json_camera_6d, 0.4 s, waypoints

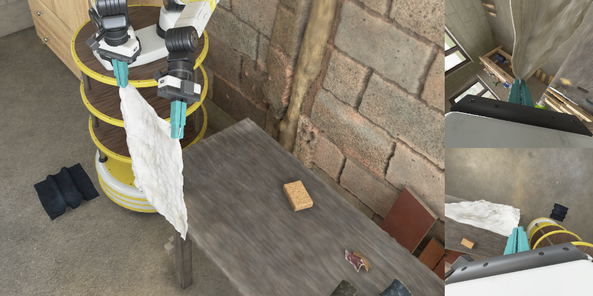R -287 -191 1406, -3 69 73, -92 -31 25, 2. L -118 -37 1279, -3 98 -19, 75 15 64, 2. Camera 1379, 3 -69 -73
{"right": {"position": [-0.287, -0.191, 1.406], "rotation": [-0.393, 0.658, -0.642, -0.919, -0.307, 0.248], "gripper": 0.002}, "left": {"position": [-0.118, -0.037, 1.279], "rotation": [-0.659, 0.123, 0.742, 0.751, 0.153, 0.642], "gripper": 0.002}}

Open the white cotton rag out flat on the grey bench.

{"right": {"position": [-0.287, -0.191, 1.406], "rotation": [-0.395, 0.657, -0.642, -0.918, -0.308, 0.249], "gripper": 0.000}, "left": {"position": [-0.118, -0.037, 1.279], "rotation": [-0.658, 0.124, 0.743, 0.752, 0.153, 0.641], "gripper": 0.000}}
